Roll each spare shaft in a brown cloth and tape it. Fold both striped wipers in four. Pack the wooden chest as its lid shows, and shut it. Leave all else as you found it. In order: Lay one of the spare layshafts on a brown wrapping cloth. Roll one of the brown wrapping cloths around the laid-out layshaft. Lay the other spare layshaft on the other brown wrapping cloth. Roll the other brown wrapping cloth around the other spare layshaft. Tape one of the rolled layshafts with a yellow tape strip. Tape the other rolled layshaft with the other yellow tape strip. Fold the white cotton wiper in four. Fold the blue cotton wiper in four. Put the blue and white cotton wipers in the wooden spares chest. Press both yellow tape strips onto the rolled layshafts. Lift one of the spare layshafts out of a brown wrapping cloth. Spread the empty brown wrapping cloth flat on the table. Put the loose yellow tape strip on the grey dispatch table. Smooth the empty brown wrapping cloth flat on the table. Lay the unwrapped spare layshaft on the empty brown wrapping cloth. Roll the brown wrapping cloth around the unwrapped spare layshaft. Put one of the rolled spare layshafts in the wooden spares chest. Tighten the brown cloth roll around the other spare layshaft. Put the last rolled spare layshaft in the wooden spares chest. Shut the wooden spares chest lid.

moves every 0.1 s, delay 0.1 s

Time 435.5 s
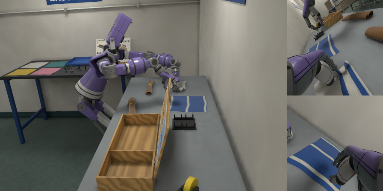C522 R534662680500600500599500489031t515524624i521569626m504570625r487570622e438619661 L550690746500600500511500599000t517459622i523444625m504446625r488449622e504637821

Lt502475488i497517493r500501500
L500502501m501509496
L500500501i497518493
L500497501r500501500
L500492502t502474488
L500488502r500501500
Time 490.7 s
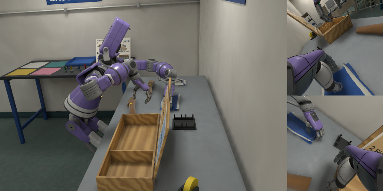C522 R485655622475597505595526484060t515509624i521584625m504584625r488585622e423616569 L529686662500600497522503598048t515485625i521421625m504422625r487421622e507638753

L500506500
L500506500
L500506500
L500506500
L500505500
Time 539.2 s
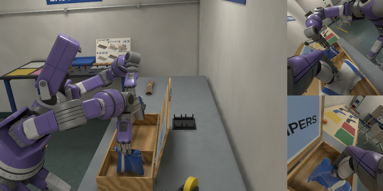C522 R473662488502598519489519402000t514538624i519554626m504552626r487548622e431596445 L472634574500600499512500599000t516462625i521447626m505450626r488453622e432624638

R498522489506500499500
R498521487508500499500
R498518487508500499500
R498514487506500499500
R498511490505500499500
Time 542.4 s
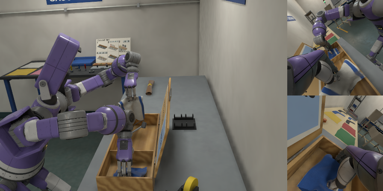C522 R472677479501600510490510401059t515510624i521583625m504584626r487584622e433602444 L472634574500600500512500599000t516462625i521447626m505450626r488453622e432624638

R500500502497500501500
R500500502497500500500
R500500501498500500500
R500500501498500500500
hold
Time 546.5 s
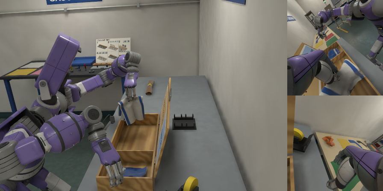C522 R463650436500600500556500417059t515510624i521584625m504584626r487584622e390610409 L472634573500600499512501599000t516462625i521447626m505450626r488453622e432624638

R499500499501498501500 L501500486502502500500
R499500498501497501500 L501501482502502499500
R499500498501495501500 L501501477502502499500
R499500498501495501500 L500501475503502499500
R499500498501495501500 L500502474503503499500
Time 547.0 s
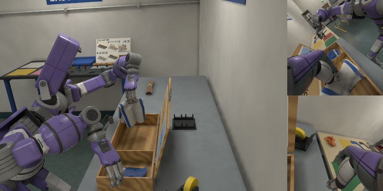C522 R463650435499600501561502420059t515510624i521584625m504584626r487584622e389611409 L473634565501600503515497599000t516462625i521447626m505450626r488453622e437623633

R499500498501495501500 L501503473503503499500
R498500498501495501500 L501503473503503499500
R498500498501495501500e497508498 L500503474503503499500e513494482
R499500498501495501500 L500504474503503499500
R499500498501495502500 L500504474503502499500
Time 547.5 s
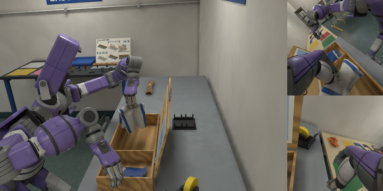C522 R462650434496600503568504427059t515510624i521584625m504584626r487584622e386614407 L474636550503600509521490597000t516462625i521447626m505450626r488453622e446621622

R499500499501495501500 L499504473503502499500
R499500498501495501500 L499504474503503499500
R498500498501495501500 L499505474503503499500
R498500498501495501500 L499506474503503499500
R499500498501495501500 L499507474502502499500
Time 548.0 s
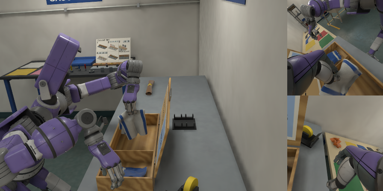C522 R461650433494600504574507433059t515510624i521584625m504584626r487584622e384615407 L474638538504599515525485596000t516462625i521447626m505450626r488453622e451620612

R499500498501495502500 L499508475502502499500e507495479
R499500498501495502500 L499510476503502499500
R498500499501495501500 L499510476503502499500
R498501498501495501500 L499512476502502499500
R499500498501495501500 L498512476502502499500
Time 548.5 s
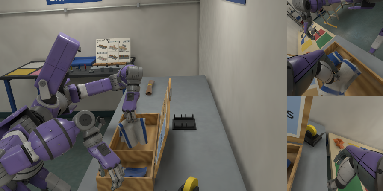C522 R460650432491599505580510441059t515510624i521584625m504584626r487584622e382616406 L475643524506598520529479594000t516462625i521447626m505450626r488453622e456619599

R499500498501495501500 L498512477503502499500
R499500498501495501500 L497512477503502498500
R498500498501495501500e498507499 L497512476503502498500
R498500498501495501500 L497512476502502499500
R499500498501495501500 L497512477502501499500e501499480
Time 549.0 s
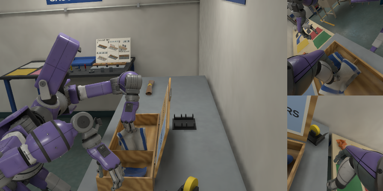C522 R459650431488599505584513448059t515510624i521584625m504584626r487584622e380618406 L474650512508597525531474591000t516462625i521447626m505450625r488453622e459620587

R499499499501495501500 L496513478
R499500499501495502500 L496513478502500499500
R499501498501495502500 L496515478
R499500498501495501500 L497514477502500499500
R498500498501495501500 L497514478
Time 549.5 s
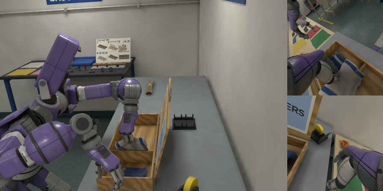C522 R459650430485599506589516456059t515510624i521584625m504584626r487584622e379618405 L473657501509596528531470590000t516462625i521447626m505450625r488453622e459621576

R498500498501495501500 L496513478502500499500
R499500498501495501500 L496513478
R499500498501495501500 L496513477501500499500
R499500499501495501500 L497514477502500499500
R499500499501495501500 L497514478e495500477
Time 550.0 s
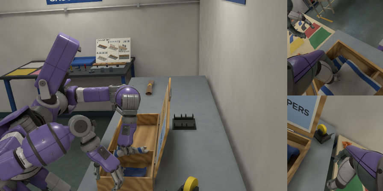C522 R458650429483598506592518464059t515510624i521584625m504584626r487584622e378619405 L472663490510595531531468589000t516462625i521447626m505450626r488453622e458623567

R499500498501495501500 L496513478501500499500e494496480
R499500498501496501500 L497511481e495494481
R499500499501496501500 L498510483500499499500e495497484
R499500499 L498509487
R499499499500498500500 L499505491
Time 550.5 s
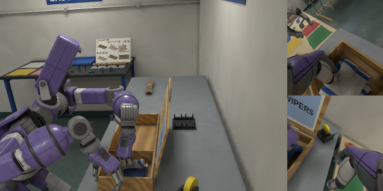C522 R458650429480598506594520472059t515510624i521584625m504584626r487584622e377620405 L470669480511594533530466589000t516462625i521447626m505450626r488453622e456622555

L499503496
hold
L500500500
hold
hold
L500502500498499501500
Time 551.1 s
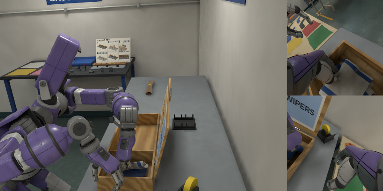C522 R457650428480598506594520473059t515510624i521584625m504584626r487584622e377620405 L470670478511594532530466589000t516462625i521447626m505450626r488453622e455622554

L500503500495498502500
L500504500494498502500
L500504499494498502500
L500504499494499502500
L500503500494499502500
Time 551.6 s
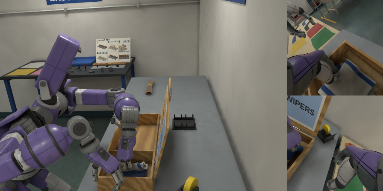C522 R457650428480598506594520473059t515510624i521584625m504584626r487584622e377620405 L470672478507597523528476593000t516462625i521447626m505450626r488453622e457626559

L501502500496499502500
hold
hold
R500500500
hold
L500500501t502477489i499513494m499502497r499494501
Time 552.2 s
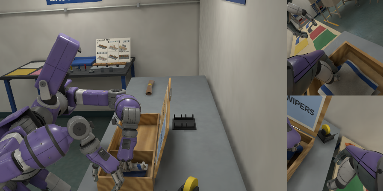C522 R457650428480598506594520473059t515510624i521584625m504584626r487584622e377620405 L470673478506598520527479594000t516462625i521447626m505450626r488453622e457627560

L500500501499500500500t499502498i500491500m499489500r499483502
L500500502498499500500t499525501i500474500m499469502r499469501
L501500502497499501500t499530500i500471499m500474500r499468500
L501500502496499501500i500477499r501480498
L500500503496499502500t500511499m500491498r501491498
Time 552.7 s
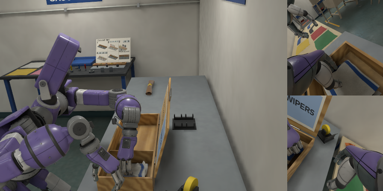C522 R457650428480598506594520473059t515510624i521584625m504584626r487584622e377620405 L470673478505598517527483595047t515484625i521422626m504423626r486420623e458628562

L501501503496499502500t500502500i500497500m500495500
L501501503495499502500
L501500503495499501500
L501500504496499501500
L500500503496500501500
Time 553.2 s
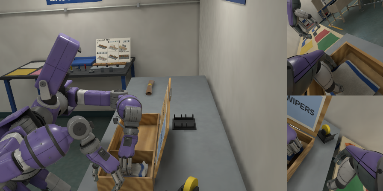C522 R457650429480598506594520473059t515510624i521584625m504584626r487584622e377620405 L471673480503600508525492596058t515490625i521416626m504417625r487416622e459632568

L500500502496500502500
L500500501497499501500
L501501501498499501500
L500501501
L500500501
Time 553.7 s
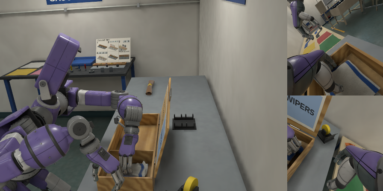C522 R457650428480598506594520473059t515510624i521584625m504584626r487584622e377620405 L471673480501600503524497597058t515490625i521416626m504417625r487416622e459633571

hold
hold
L500500500499500500500
L500500499497500501500
L500500499494499502500
L500500498492499502500e500507511
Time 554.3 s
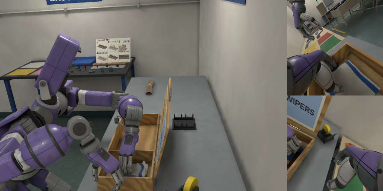C522 R457650428480598506594520473059t515510624i521584625m504584626r487584622e377620405 L470673480499600499524501597058t515490625i521416626m504417625r487416622e459635573

L500499497490498502500
L499499496489498503500
L499498495489498504500
L499496495490498503500
L499490494493498502500
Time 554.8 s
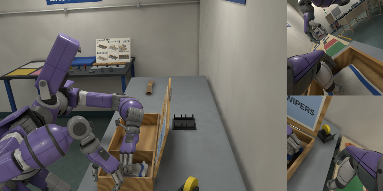C522 R458650428480598506594520473059t515510624i521584625m504584626r487584622e377620405 L470672477496598481520520596058t515490625i521416626m504417625r487416622e458641578

L499485495496498501500
L499483496
L500486497499499500500
L500490497
L500493498499499500500
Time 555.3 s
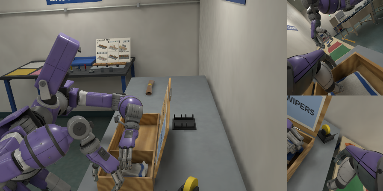C522 R457650428480598506594520473059t515510624i521584625m504584626r487584622e377620405 L470665475496597477518524596058t515490625i521416626m504417625r487416622e458639578

L499496499
hold
hold
hold
R501500502t500496500i500505500m500505499r500505500 L501497503501499500500
R502500505500499500500t500495500i500506500r500506500 L501493506502497500500
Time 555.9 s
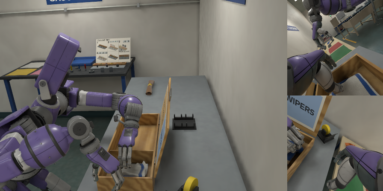C522 R458650429480598506594520473061t515509624i521584625m504585625r487585622e377620405 L470664475496597476517524596058t515490625i521416626m504417625r487416622e459638578

R502500509500499499500t500495501m500505500 L502488511503495500500e502485511
R503500511500498499500 L502485515504493499500
R504499513499498498500 L503483519506492499500
R505500515499498498500 L503484521506491499500
R505500516500498498500 L503487522505490500500
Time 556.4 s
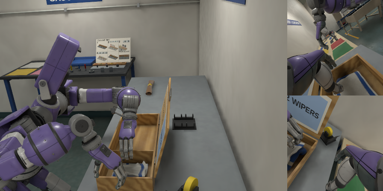C522 R459650434482598504595518475071t515504625i521589625m504590625r487590622e379619405 L471657482499599483507517598058t515490625i521416626m504417625r487416622e459631583

R505500516500498498500 L503492523504489500500
R505501516500498498500 L503494523504489501500
R505502516499498498500 L503495524503489501500
R505502515500498498500 L503495524503489501500
R505501516500498498500 L503495525503488501500e496490521
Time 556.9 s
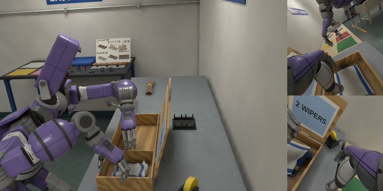C522 R462651443486599503597514479071t515504625i521589625m504590625r487590622e383618406 L472653496501599490485510598058t515490625i521416626m504417625r487416622e457625596

R505502515500498498500e507495502 L503496524503489501500e495489521
R505502515499498498500 L503496524503489500500e494489522
R505502515 L503496525503489500500
R505504515500498498500 L503498524503489501500
R505504515500498498500 L503498523502489501500
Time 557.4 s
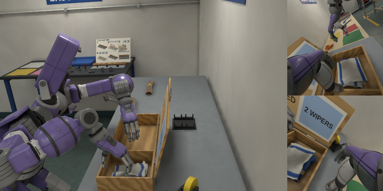C522 R464652450488599502598512481071t515504625i521589625m504590625r487590622e386616407 L473651507501600494467506594058t515490625i521416626m504417625r487416622e455621604

R505504515500498498500 L503498524503489501500
R505504515500498498500 L502498524503488501500
R505504515500498498500 L502499524503488501500
R504504515499498498500 L503499522502489501500
R505505515499498498500 L503499523502489501500
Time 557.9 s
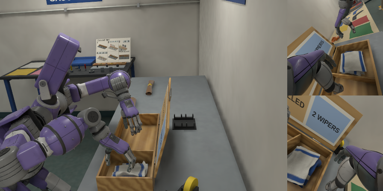C522 R466654458492600502599508485071t515504625i521589625m504590625r487590622e391615408 L474650520500600499448501585058t515490625i521416626m504417625r487416622e451619613

R505506515500498498500 L503500522502489501500
R504506515500498498500 L503500522502488502500e491493514
R504506515500498498500 L503500521502489502500e492494513
R504506514500498498500 L503500521502489502500
R504507514 L503501521502489502500
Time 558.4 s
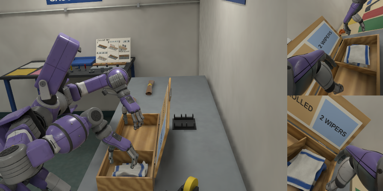C522 R468657466496600501599504488071t515504625i521589625m504590625r487590622e396614410 L475650531497600501432497573058t515490625i521416626m504417625r487416622e446617621

R503508514500499499500 L503500521502488502500
R503509514499500498500 L504499521501488502500
R503509513 L503500521501489502500
R503510512500500499500 L503500521502489502500
R503511511e509499504 L503500521502488502500
